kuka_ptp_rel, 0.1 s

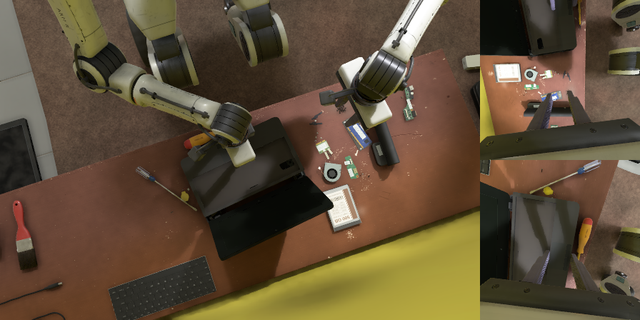R joints 31 6 -45 87 26 -105 130, 430 -50 465, 0 0 -100, -99 -11 0, 53. L joints 53 41 -61 101 64 -97 -33, 452 211 552, 0 0 -100, -99 -10 0, 39. Torso joints 96. Camera 610 -95 1523, -14 5 -99, 32 95 0

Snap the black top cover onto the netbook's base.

R: GRIP(45.5)
